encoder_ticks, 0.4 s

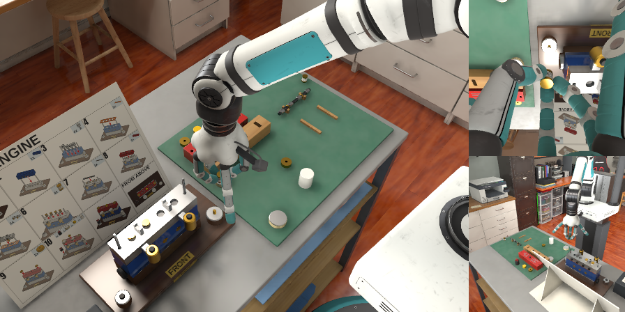R joints -30 18 112 0 49 -12, 477 243 200, 0 0 -100, 73 68 0, 12, tips 0 -14 147, 102 -33 138, 8 12 147, -8 12 147, -103 -34 137. Torso joints 757. Base. Camera 43 588 951, 47 -41 -78, -65 -76 1
1704,2258,3326,2045,2605,1908,12,0,-14,147,102,-33,138,8,12,147,-8,12,147,-103,-34,137,757,0,0,2048

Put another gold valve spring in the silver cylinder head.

1626,2376,3130,2051,2684,2072,0,0,-10,145,106,-35,134,6,9,145,-6,9,145,-102,-34,138,757,0,0,2048
